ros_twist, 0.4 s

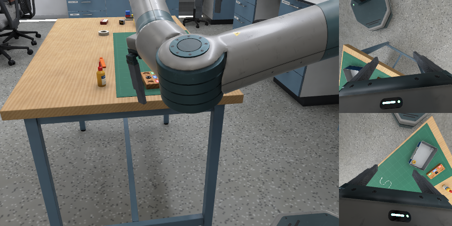R 713 -114 215, 0 0 -100, 0 100 0, 128. L 543 380 108, -5 -16 -99, 9 98 -16, 128. Camera 24 980 469, 55 -68 -49, -77 -63 1

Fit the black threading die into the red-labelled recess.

right_twist: {linear: {x: 0.000, y: 0.000, z: 0.000}, angular: {x: 0.00, y: 0.00, z: 0.00}}
right_gripper: {position: 0.128}
left_twist: {linear: {x: 0.053, y: -0.065, z: 0.033}, angular: {x: 0.19, y: -0.06, z: -0.21}}
left_gripper: {position: 0.128}
